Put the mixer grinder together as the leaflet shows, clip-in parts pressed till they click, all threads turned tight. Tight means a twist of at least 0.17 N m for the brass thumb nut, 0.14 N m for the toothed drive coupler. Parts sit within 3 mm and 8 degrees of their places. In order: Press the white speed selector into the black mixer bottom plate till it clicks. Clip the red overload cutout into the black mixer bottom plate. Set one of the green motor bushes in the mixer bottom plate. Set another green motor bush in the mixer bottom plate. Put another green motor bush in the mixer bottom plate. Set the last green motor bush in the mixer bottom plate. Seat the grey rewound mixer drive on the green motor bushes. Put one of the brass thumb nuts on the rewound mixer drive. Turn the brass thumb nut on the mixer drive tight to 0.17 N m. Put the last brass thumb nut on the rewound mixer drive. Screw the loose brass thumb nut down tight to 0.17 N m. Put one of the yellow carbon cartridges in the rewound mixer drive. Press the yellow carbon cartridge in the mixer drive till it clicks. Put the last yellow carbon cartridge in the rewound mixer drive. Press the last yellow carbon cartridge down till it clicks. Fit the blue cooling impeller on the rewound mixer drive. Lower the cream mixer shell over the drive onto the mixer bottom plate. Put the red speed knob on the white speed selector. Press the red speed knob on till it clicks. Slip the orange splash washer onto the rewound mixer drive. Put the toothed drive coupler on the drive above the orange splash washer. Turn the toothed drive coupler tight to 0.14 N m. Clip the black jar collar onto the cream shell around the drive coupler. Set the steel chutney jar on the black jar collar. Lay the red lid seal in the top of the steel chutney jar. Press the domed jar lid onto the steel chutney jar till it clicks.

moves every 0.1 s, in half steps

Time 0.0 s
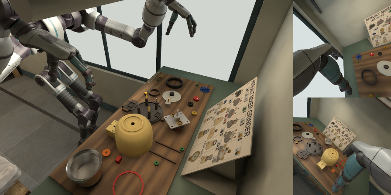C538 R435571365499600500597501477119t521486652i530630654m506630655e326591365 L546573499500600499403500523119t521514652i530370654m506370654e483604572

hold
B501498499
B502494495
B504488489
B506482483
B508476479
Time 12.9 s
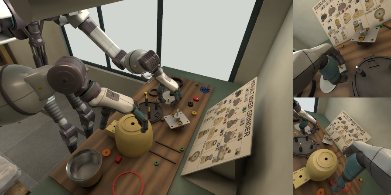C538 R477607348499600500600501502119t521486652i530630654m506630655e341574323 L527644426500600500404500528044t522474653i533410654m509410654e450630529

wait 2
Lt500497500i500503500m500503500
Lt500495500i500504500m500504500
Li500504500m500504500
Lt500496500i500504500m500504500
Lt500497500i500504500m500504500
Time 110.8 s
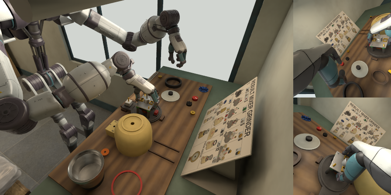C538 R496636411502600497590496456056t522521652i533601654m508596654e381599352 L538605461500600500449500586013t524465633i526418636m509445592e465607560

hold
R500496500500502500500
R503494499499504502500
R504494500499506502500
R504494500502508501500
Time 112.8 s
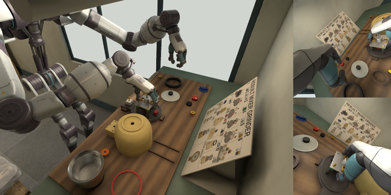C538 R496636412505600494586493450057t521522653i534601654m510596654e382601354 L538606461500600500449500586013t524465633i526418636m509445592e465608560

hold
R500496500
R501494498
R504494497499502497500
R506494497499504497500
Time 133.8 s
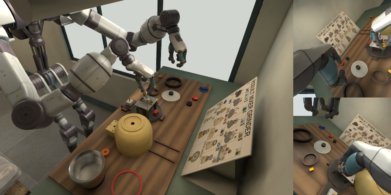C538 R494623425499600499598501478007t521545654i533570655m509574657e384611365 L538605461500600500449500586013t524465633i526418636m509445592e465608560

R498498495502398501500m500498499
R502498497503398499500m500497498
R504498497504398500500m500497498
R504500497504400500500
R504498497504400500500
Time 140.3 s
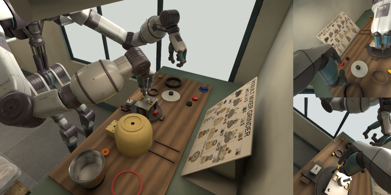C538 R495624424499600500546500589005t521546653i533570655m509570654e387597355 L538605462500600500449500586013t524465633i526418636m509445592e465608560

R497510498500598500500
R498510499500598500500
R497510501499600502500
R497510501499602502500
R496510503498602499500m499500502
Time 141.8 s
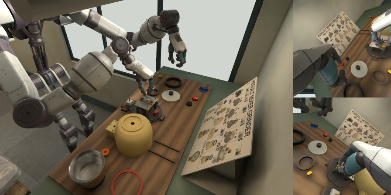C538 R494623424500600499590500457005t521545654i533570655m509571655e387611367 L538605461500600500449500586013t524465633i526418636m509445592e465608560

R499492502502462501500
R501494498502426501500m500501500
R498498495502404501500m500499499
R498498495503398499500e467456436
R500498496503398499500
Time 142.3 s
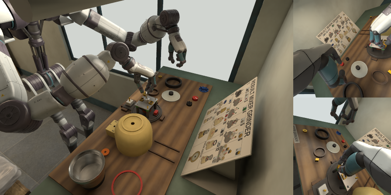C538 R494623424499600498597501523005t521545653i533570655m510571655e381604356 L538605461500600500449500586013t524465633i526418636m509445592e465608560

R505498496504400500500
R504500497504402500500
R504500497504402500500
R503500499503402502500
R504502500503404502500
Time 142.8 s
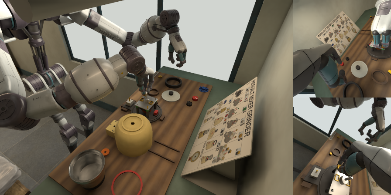C538 R494623423499600499546501589005t521546653i533570655m510571655e386594352 L538605461500600500449500586013t524465633i526418636m509445592e465608560

R503508502502434501500
R502516501502474501500
R500514500499530502500
R497510498499572502500m499501500
R497510498500594500500e440538480
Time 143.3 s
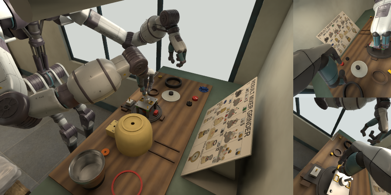C538 R494624424499600500555501584005t521546653i533570655m509571654e387594353 L538605462500600500449500586013t524465633i526418636m509445592e465608560

R497510498500598500500e446562506
R498510499500600500500e460568523
R497510501500600500500m500500502
R497510501498602499500
R496510503498602499500
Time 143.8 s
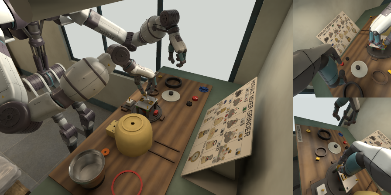C538 R494624424500600500599500513005t521545653i533570655m508570654e379607357 L538605461500600500449500586013t524465633i526418636m509445592e465608560

R498512503500602500500m501501502
R500512504499600502500
R500502504499572502500
R499494506499532502500
R499492502499478502500
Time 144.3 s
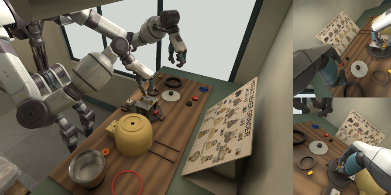C538 R494623425500600500591500459005t521545653i533570655m509571656e386614370 L538606462500600500449500586013t524465633i526418636m509445592e465608560

R499494497499432502500e474470444
R499496493500406500500m500500499
R498498495503400499500m500499499
R501498498503400499500
R504498497504400500500
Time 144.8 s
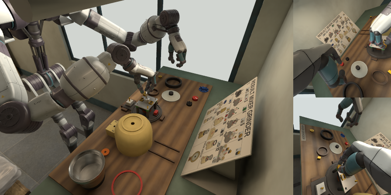C538 R494623424499600498593501536005t521545653i533570655m509571655e380606357 L538605461500600500449500586013t524465633i526418636m509445592e465608560

R504498497504398500500
R502500497503398502500
R502500497502400501500
R504500497503402502500
R503508502503430502500
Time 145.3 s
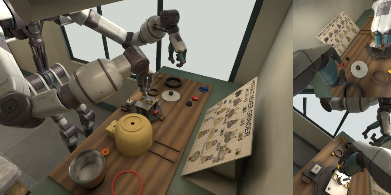C538 R494623423500600499541501591005t521545654i533570655m509571655e389596355 L538605461500600500449500586013t524465633i526418636m509445592e465608560

R502516501
R499516502500524500500
R497510496499568502500
R497510496500594500500m500502501
R497510498500598500500
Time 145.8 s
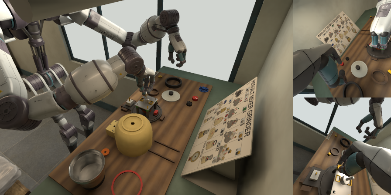C538 R495624424499600500560501580004t521546653i533570655m509570654e385598354 L538605461500600500449500586013t524465633i526418636m509445592e465608560

R496510500500600500500m499501501
R497510501500600500500
R497510501500602500500m500501502
R496510503500602500500
R498510503499602502500
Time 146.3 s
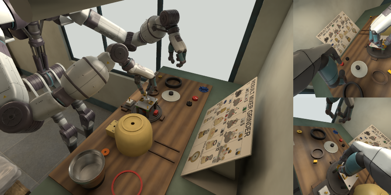C538 R494624424500600501600500498005t521546653i533570655m509571654e380607358 L538605461500600500449500586013t524465633i526418636m509445592e465608560

R500512504497600501500e540530564
R500512504497576501500e536514546
hold
R498510503499510502500
Rm501502502
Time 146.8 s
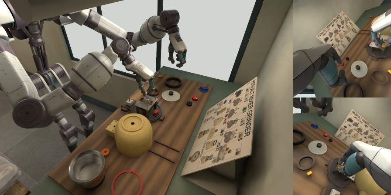C538 R494624424500600499590499457005t521546653i533570655m509571654e387611367 L538605461500600500449500586013t524465633i526418636m509445592e465608560

hold
R499508502
R499500502
R499492502502490501500
R499492502502454501500
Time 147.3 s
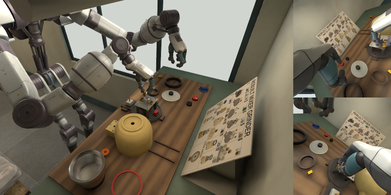C538 R494623424499600499592500462005t521546653i533570655m510572656e387610367 L538605461500600500449500586013t524465633i526418636m509445592e465608560

R499494497502420501500
R498498495503402499500m499499499
R500498496503400499500
R502498497504400500500
R504498497504400500500
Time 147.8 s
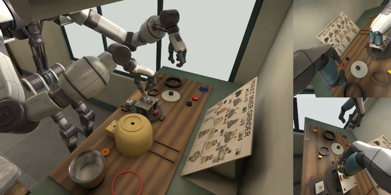C538 R494623424499600499590501543005t521545653i533570655m509571655e381602354 L538605461500600500449500586013t524465633i526418636m509445592e465608560

R504500497504402500500
R503500499503402502500
R503500499503402502500
R504502500502408501500
R503512499502442501500
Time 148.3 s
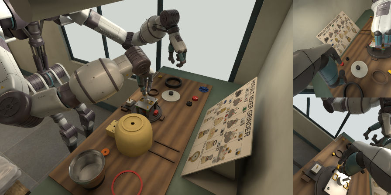C538 R494623423500600499537501593005t521545653i533570655m509571655e389593354 L538605461500600500449500586013t524465633i526418636m509445592e465607560

R502516501502486501500
R498514499499538502500
R497510498499576502500
R497510498500596500500e443540484
R496510500500598500500m501501501e448562507
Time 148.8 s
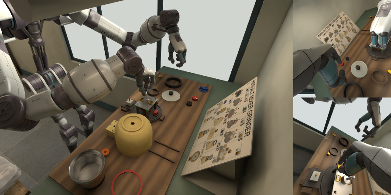C538 R495624424500600500571500571005t521545654i533570655m509571654e384597352 L538605461500600500449500586013t524465633i526418636m509445592e465608560

R497510501500600500500e462564522
R497512501500602500500e478556531
R497512501500602500500
R496510503499602502500
R497512505499602502500m500500502
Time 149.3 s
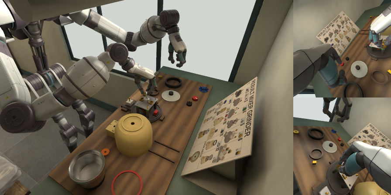C538 R494624424500600501600500492005t521545654i533570655m509572654e380610360 L538605461500600500449500586013t524465633i526418636m509445592e465608560

R499510506497596501500
R499500506497564501500m500499502
R497492505499522502500
R499492502499468502500
R499496497500426500500e470470440
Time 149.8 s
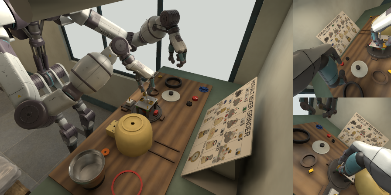C538 R494623425499600499596500472005t521545654i533570655m509571656e385614369 L538605462500600500449500586013t524465633i526418636m509445592e465608560

R498498495502404501500m500500499
R498498495503400502500
R502496497504398500500
R504498497504398500500
R504500497504400500500
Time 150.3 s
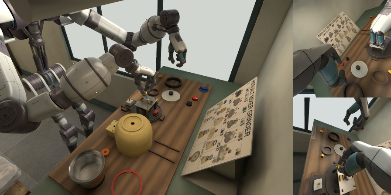C538 R494623424499600498588502548005t521545654i533570655m509571655e381603354 L538605461500600500449500586013t524465633i526418636m509445592e465608560

R504498497504400500500
R504500497503400502500
R503502499502406501500
R503510502502438501500
R502516501502480501500
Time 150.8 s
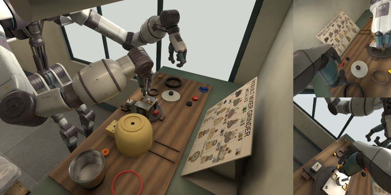C538 R495624424500600500528500596005t521545654i533570655m509570654e391595356 L539605461500600500449500586013t524465633i526418636m509445592e465608560

R497516501501532503500
R497510498499574502500
R495510497500594500500
R497510498500598500500m500501501
R497510498500600500500
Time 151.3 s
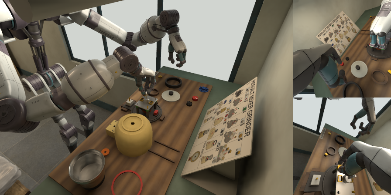C538 R495624424499600500580500560005t521545653i533570655m509571654e382600353 L538605461500600500449500586013t524465633i526418636m509445592e465608560

R497512501500602500500m499501501
R497512501498602499500
R496510503499602502500
R498510503499602502500
R500510504499598502500e539526561
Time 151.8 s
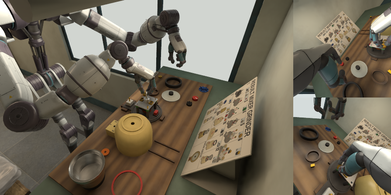C538 R494624424500600501599500486005t521545653i533570655m508571654e382610362 L538605461500600500449500586013t524465633i526418636m509445592e465608560

R500510504498568499500m501500502e532510541
hold
R497510501499508502500
hold
hold
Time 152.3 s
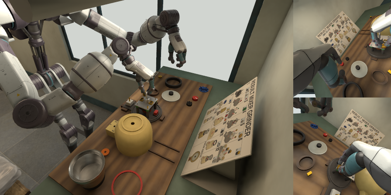C538 R494624424500600500590499457005t521545653i533570655m509571655e387611367 L538605461500600500449500586013t524465633i526418636m509445592e465608560

R498502503
R498492503502494501500
R499492502502462501500
R499494497500426500500
R498498495500404500500m500500499
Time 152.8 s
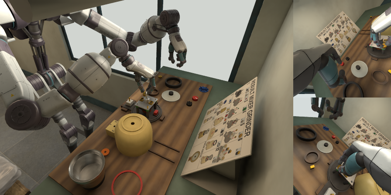C538 R494623424499600499599500488005t521545653i533570655m509571656e384609362 L538605462500600500449500586013t524465633i526418636m509445592e465608560

R500498496502398501500
R502498497504398500500
R504498497504400500500
R504498497504402500500
R504498497503404502500
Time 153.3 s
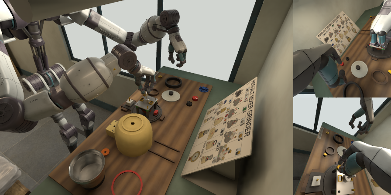C538 R494623424500600499573501568005t521545653i533570655m509571655e382598352 L538605461500600500449500586013t524465633i526418636m509445592e465608560

R504500497503402502500
R503502499503404502500
R503510499502434501500
R502516501502474501500
R500514500500528500500
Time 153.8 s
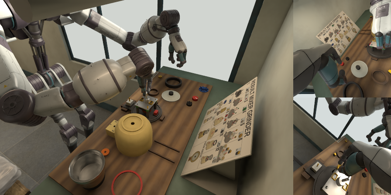C538 R495624424500600500529500596004t521545654i533570655m509570654e391593355 L538605462500600500449500586013t524465633i526418636m509445592e465608560

R498510499499572502500
R497508498499594502500
R497510501500598500500e447558505
R497510501500600500500e458568522
R496510503500602500500e473564533
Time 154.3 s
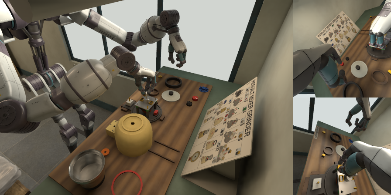C538 R495624424499600500589501546005t521545653i533570655m509570653e381603354 L538605461500600500449500586013t524465633i526418636m509445592e465608560

R497510501500602500500m500501502
R496510503498602499500m500501502
R498510503498602499500
R500510504497600501500
R500502504499572502500
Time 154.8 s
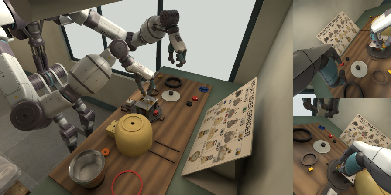C538 R494624424500600500593500464005t521545654i533570655m509570654e383613367 L538605461500600500449500586013t524465633i526418636m509445592e465608560

R500492504499532502500m500502502
R500490500500478500500e495484476
R499492497500432500500
R497496494500406500500m500499500
R498498495502400501500m500499499
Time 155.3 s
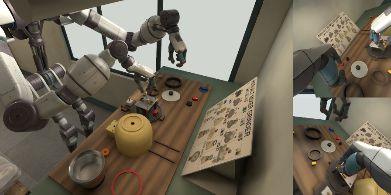C538 R494623424499600499600501494005t521545654i533570655m509572656e382610362 L538605461500600500449500586013t524465633i526418636m509445592e465608560

R502498497503400499500
R504500497504400500500
R504500497504398500500
R504498497503398502500
R502500497503400502500
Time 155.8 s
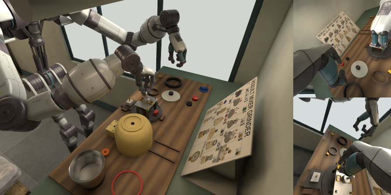C538 R494623424499600499562501578005t521545654i533570655m509571655e383599353 L538605461500600500449500586013t524465633i526418636m509445592e465608560

R503500499503402502500
R503508502502430501500
R503514502
R497516501501524503500
R497510498500568500500
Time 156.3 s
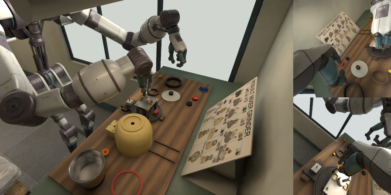C538 R495624424499600500533501594004t521545654i533570655m509570654e390595356 L538605462500600500449500586013t524465633i526418636m509445592e465607560

R495510497500594500500
R497510498500598500500
R497510498500598500500
R497510501500600500500
R496510503500602500500
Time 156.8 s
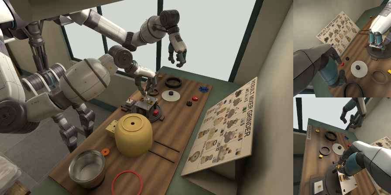C538 R495624424500600500595500532005t521545653i533570655m509571654e380603354 L538605461500600500449500586013t524465633i526418636m509445592e465608560

R496510503500602500500
R496510503500602500500
R497510505499602502500m501500502e540532564
R499510506499576502500e538514547
hold
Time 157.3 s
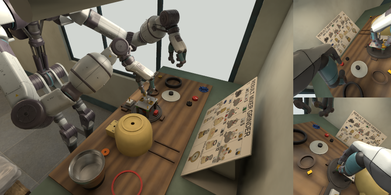C538 R494624424500600500592500460005t521545653i533570655m509572655e386611366 L538605461500600500449500586013t524465633i526418636m509445592e465608560

R498512503499510502500m500499501
hold
hold
R498510503
R498502503
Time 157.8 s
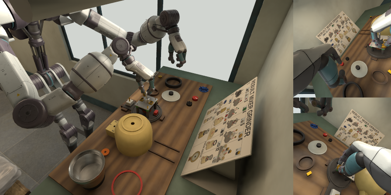C538 R494624424500600499590499457005t521545653i533570655m509571655e387611367 L538605461500600500449500586013t524465633i526418636m509445592e465608560

R498492503502494501500
R498492503502460501500
R500494500502426501500m500499499
R500496496502404501500
R500498496503400499500e469454437
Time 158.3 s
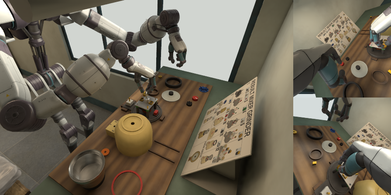C538 R494623424499600499600501506005t521545653i533570655m509570655e382607359 L538605461500600500449500586013t524465633i526418636m509445592e465608560

R500498496503398499500
R502500497504400500500
R504498497504402500500
R504498497504404500500
R504500497502402501500
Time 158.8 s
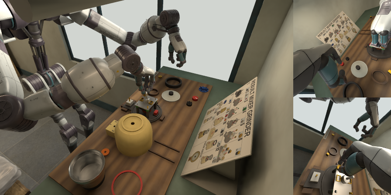C538 R494623423500600499561501579005t521545653i533570655m509570655e383596351 L538605461500600500449500586013t524465633i526418636m509445592e465607560

R503504499502404501500
R503508502502434501500
R502516501501474503500
R500514500501528503500
R497510498499572502500
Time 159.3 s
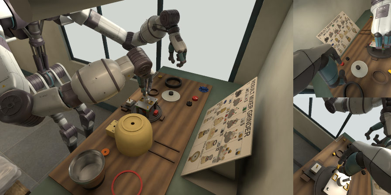C538 R495624424499600500540501591004t521545653i533570655m509569653e390593354 L538605462500600500449500586013t524465633i526418636m509445592e465607560

R497508498500594500500m500502501e441540483
R496508500500598500500m500502501e446566506
R497510501500598500500e460570523
R497510501500602500500
R497508501498602499500m500501502
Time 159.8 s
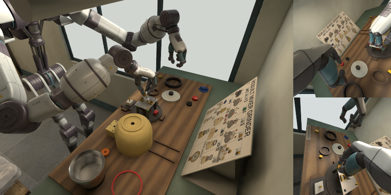C538 R494624424499600500595501530005t521545654i533570655m509571654e380605355 L538605461500600500449500586013t524465633i526418636m509445592e465608560

R496510503498602499500
R498510503500602500500
R500510504500600500500
R500502504499572502500
R500492504497532501500m500501502
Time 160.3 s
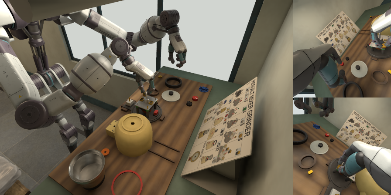C538 R494624424500600500591500458005t521545654i533570655m509571655e385615370 L538605461500600500449500586013t524465633i526418636m509445592e465608560

R500490500497478501500
R499492497500432500500e472470443
R497496494502406501500m500499499
R498498495502400501500
R502498497503400499500
